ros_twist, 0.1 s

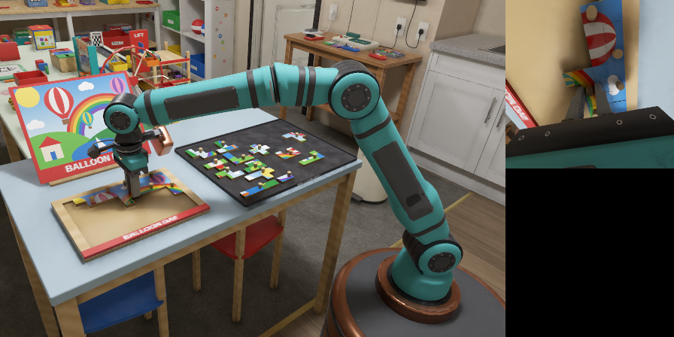R 290 860 814, 0 0 -100, 92 39 0, 18. Camera -649 838 1422, 82 -28 -50, -29 -96 6

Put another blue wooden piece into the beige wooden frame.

twist: {linear: {x: 0.004, y: -0.005, z: 0.017}, angular: {x: 0.00, y: 0.00, z: 0.00}}
gripper: {position: 0.026}
